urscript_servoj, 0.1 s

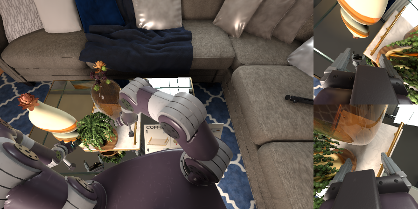R joints -33 43 53 72 13 -20 3, 465 52 159, 48 21 -85, 30 -95 -7, 89. L joints 38 36 57 91 -30 -37 4, 388 357 164, 54 3 -84, 19 -98 9, 90. Torso joints 581. Base. Camera 9 -18 982, 51 -16 -85, -30 -95 0
servoj([-0.5745, 0.7570, 0.9216, 1.2541, 0.2343, -0.3497, 0.0521]) # right
rq_move(12) # right
servoj([0.6584, 0.6332, 1.0033, 1.5921, -0.5314, -0.6436, 0.0782]) # left
rq_move(12) # left
set_torso([0.581])
set_base([0.000, 0.000, 0.0000])

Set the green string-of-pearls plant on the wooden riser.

servoj([-0.5813, 0.7815, 0.9273, 1.2294, 0.2100, -0.3666, 0.0795]) # right
rq_move(1) # right
servoj([0.6322, 0.6597, 1.0208, 1.5716, -0.4964, -0.6571, 0.0642]) # left
rq_move(1) # left
set_base([0.000, 0.000, 0.0002])
